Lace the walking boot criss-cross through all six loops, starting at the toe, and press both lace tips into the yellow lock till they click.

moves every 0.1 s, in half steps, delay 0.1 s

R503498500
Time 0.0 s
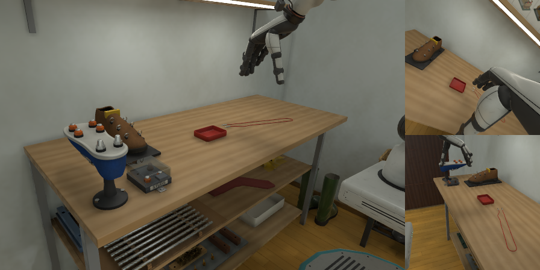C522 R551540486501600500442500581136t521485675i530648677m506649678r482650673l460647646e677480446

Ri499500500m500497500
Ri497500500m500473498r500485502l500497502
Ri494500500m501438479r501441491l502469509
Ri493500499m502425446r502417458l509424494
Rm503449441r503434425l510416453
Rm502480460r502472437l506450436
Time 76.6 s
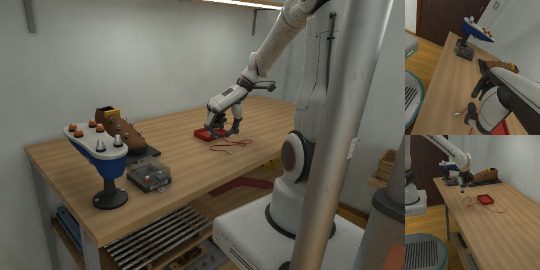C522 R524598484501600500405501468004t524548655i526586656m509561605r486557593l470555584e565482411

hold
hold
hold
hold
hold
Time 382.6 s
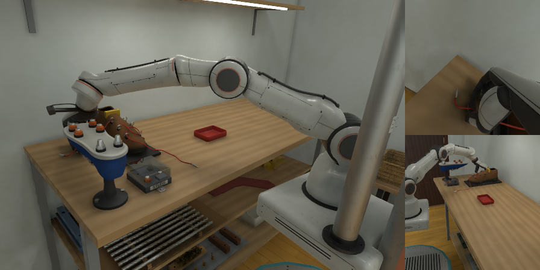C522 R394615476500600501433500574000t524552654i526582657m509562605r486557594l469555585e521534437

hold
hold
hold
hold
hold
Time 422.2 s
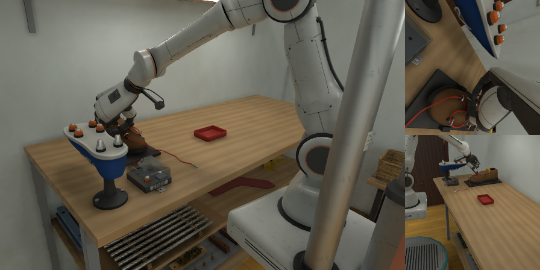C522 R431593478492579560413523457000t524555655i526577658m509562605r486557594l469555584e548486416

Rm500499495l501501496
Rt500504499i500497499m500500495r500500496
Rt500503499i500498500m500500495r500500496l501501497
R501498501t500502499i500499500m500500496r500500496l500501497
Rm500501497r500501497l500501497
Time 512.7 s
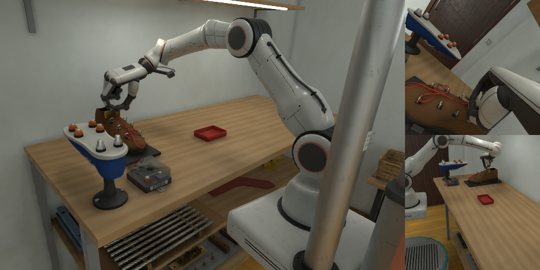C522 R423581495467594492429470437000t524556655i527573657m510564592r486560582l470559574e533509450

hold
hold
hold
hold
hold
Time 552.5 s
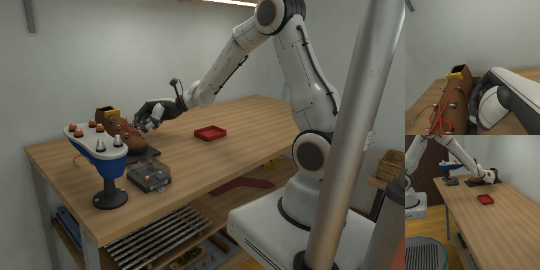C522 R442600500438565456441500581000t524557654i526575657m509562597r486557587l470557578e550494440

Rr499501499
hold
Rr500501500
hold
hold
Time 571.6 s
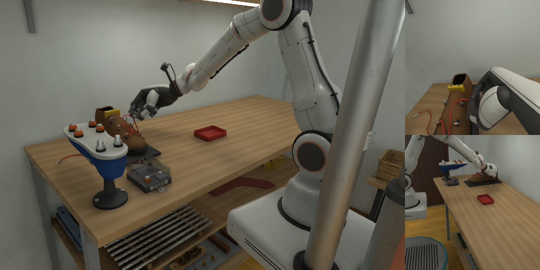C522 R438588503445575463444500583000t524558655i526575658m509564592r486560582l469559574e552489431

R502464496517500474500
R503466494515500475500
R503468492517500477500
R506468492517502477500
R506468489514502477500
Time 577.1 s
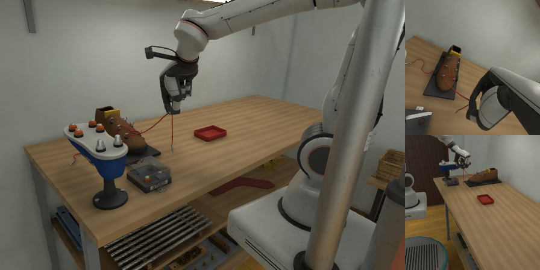C522 R479571465500600501462500593000t524558655i526575658m509564592r486560582l469559574e589481397

R511518498
R513524499
R513530502500502500500
R507530507
R501532513500504500500
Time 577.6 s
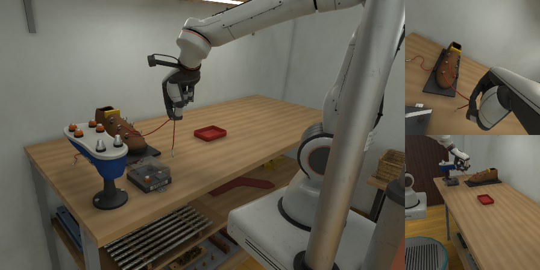C522 R481577465501600500463500593000t524558655i526575658m509564592r486560582l469559574e588481397

R492532518
R488534522501504501500
R486534526501506501500
R485536528501506501500
R483538529500506500500
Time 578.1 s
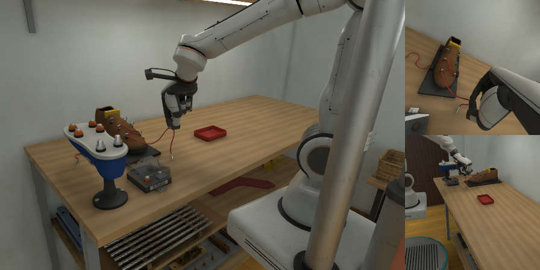C522 R478587470501600500467500595000t524558655i526575658m509564592r486560582l469559574e578480401

R483536532501506501500
R484536533501506501500
R483536532501506501500
R483534529503508500500
R485532528503508500500
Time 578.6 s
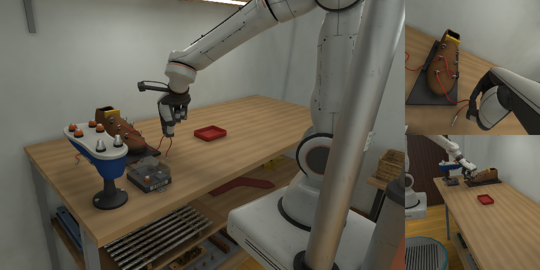C522 R473598479501600500473501596000t524558655i526575658m509564592r486560582l469559574e565481408

R486530529501506501500
R487530528501506501500
R487526525501506501500
R489524524501506501500
R490522522501506501500
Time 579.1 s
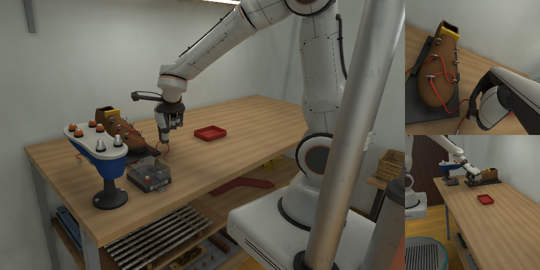C522 R469606486501600500479501598000t524558655i526575658m509564592r486560582l469559574e555484414

R492520518501506501500
R494518514501506501500
R497512508
R500506506
R500500503
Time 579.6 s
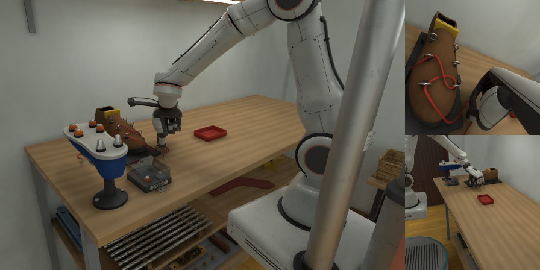C522 R467612490501600500483500599000t524558655i526575658m509564592r486560582l469559574e550486417

hold
hold
R503498500
hold
hold
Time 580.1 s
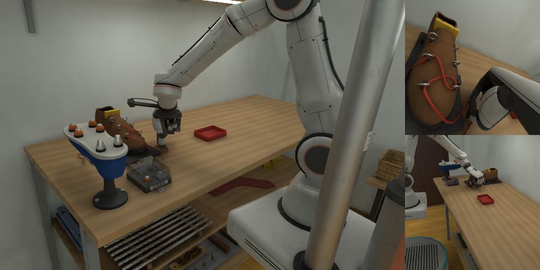C522 R466612490500600500483500599000t524558655i526575658m509564592r486560582l469559574e550486417

hold
hold
hold
hold
hold
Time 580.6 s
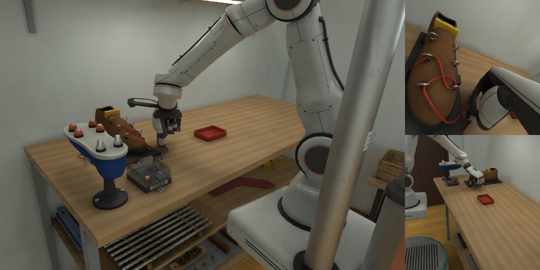C522 R466612490500600500483500599000t524558655i526575658m509564592r486560582l469559574e550486417

hold
Rt501504498l500500501
Rt500499499i500501498m500498504r500499503l501498503
Rt500493499i499507499m499500506r500498509l501499504
Rt501490500i499510500m499499512r500498506l501498508
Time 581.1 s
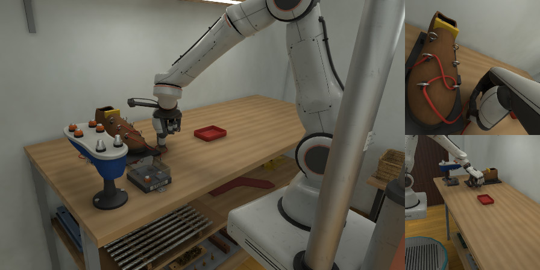C522 R466612490500600500483500599000t524557654i526575656m509562594r486559584l469557576e550486417

Rt500492500
Ri499504500m500499505r500500503l500499505
Rt500499500m500500502
Rr500500503
R503496500r500500503
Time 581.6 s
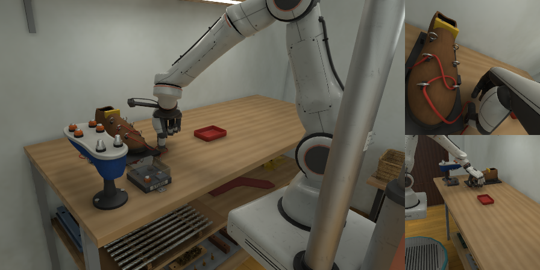C522 R466612490500600500483500599004t524548654i525585657m509562605r486558591l469556584e550486417

R503488500
R504478502
R506468503
R508466500497494500500
R509468498493488498500
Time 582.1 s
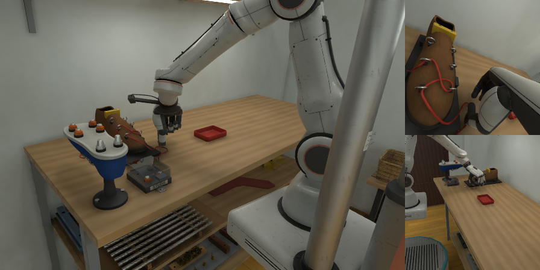C522 R467607491500600500483500598004t524548655i525585657m509562605r486558594l469556584e554484416

R512474495490480495500
R512482492486472494500
R512488489485466495500
R512490489483462496500
R513490488486462499500
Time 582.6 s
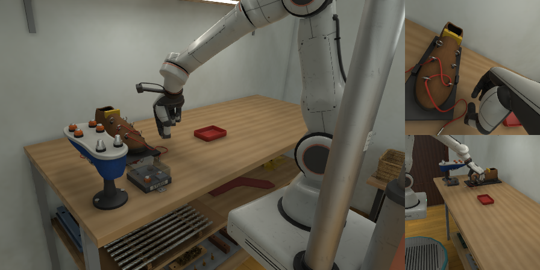C522 R470602488507599490459512591004t524548655i525585657m509562605r486558594l469556584e559483415

R513490488490460501500i501500500
R515490487493460504500
R515490487495460507500
R516488485500460508500i499500500
R516490482504460510500
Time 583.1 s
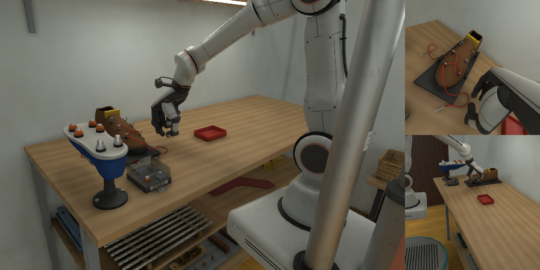C522 R473599485509599487428516568004t524548655i526585657m509562605r486558594l469556584e564482413

R516490482506460513500
R516492482509462513500
R515496478511462512500
R510504472508460509500
R506510471505456506500
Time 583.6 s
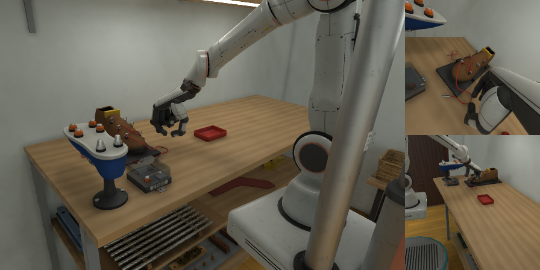C522 R476598480503600498407503537004t524548655i525586657m509562605r486558594l469556584e571481409

R500518467501450504500
R496524463500444503500
R496526466499446501500
R498526474497452500500
R501522486496464498500
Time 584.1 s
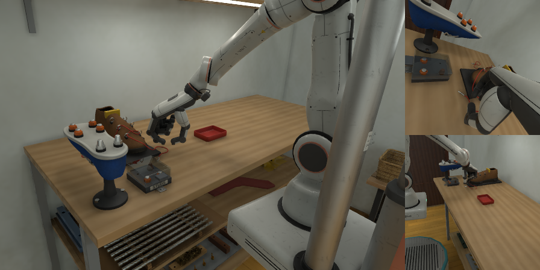C522 R476603471500600502400500490004t524548655i525586657m509562605r486558594l469556584e565482415

R500516494497476500500
R503508497497490500500
hold
R501500499
hold
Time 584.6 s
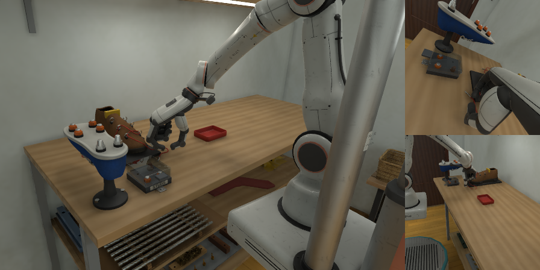C522 R476606470500600501403501475004t524548655i525586657m509562605r486558594l469556584e563483419

hold
hold
hold
hold
hold
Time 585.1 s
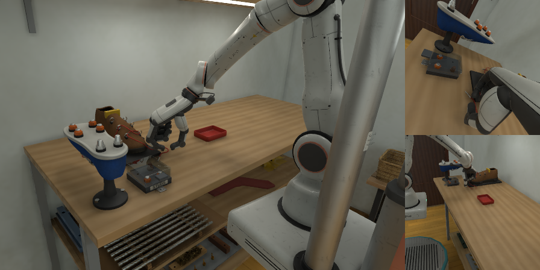C522 R475606470501600500403501475004t524548655i525586657m509562605r486558594l469556584e563483419

hold
hold
hold
hold
R499500499503496503500t500498500i500502500
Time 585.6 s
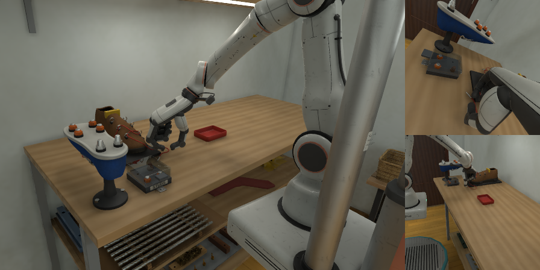C522 R475606470501600500403501475004t524548655i525586657m509562605r486558594l469556584e563483419

R495502494507490505500
R488504489512484508500t500498500
R484506485515480511500
R480508483516476512500
R481512485516476512500
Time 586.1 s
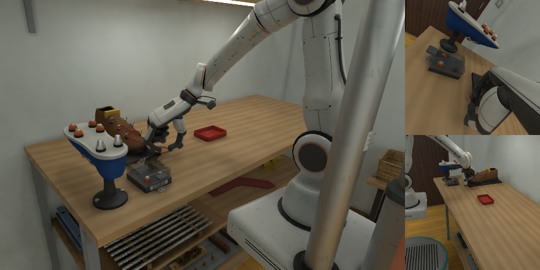C522 R472608468494599510407498463007t524546654i525587657m509562605r486558594l469556584e562483418

R485518489514482512500
R489520494508488509500
R493520498504494504500
R497518503
R500514503
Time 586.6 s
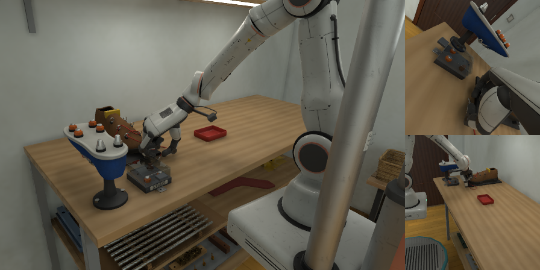C522 R467613467485597517413495451007t524546654i525587657m509562605r486557594l469556584e559484420

R501512501
R501512501
Rr499499500
hold
hold
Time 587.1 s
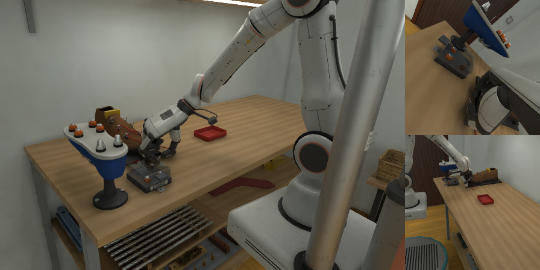C522 R467613467482597518413494450008t524545654i525587657m509562605r486557594l469556584e559484420

hold
hold
Rr500501500
hold
hold
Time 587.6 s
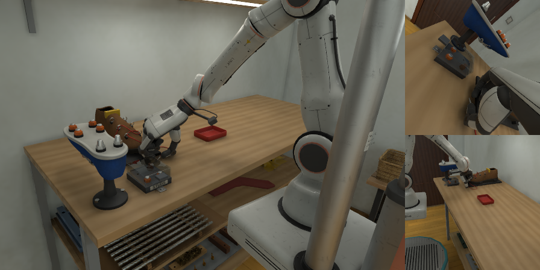C522 R467613467482597518413494451008t524545655i525587657m509562605r485557594l469556584e559484420

hold
hold
hold
Rr501501500
hold
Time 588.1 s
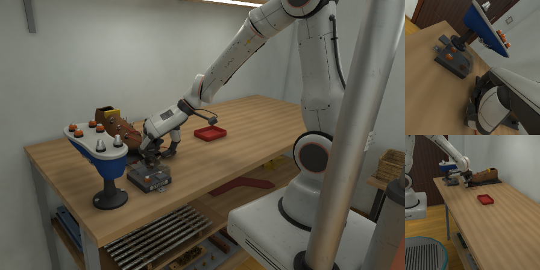C522 R467613467482597518413493451008t524545655i525587657m509562605r486557594l469556584e560484420

hold
hold
hold
hold
Rr499500501
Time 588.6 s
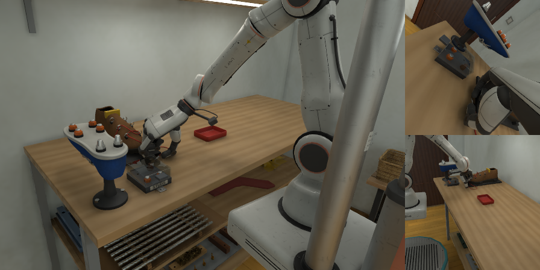C522 R467613467482597518413494450008t524545655i525587657m509562605r486557594l469556584e560484420

hold
hold
hold
hold
hold
